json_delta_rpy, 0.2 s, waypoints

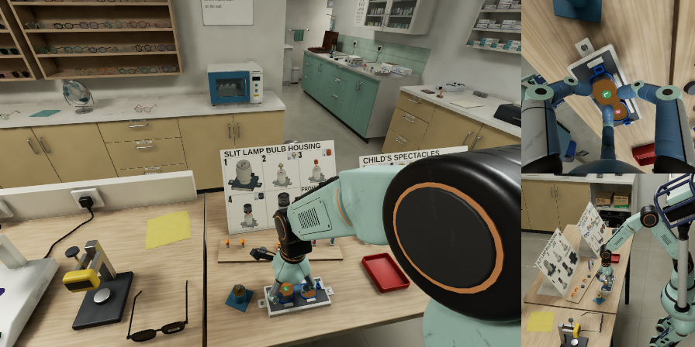R 422 172 46, 2 1 -100, 76 -65 1, 34, tips 0 -32 134, 19 11 133, -18 10 133. Base. Camera 60 217 659, 83 6 -56, 8 -100 0

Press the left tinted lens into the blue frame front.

{"arm": {"position": {"x": -5.2, "y": -2.1, "z": -10.2}, "rotation": {"roll": 0.0, "pitch": 0.0, "yaw": 1.5}, "grip": 0.14, "thumb": {"thumb_x": 0.0, "thumb_y": 4.7, "thumb_z": -1.8}, "index": {"index_x": -5.0, "index_y": -3.1, "index_z": -3.0}, "middle": {"middle_x": 5.0, "middle_y": -3.0, "middle_z": -3.0}}}
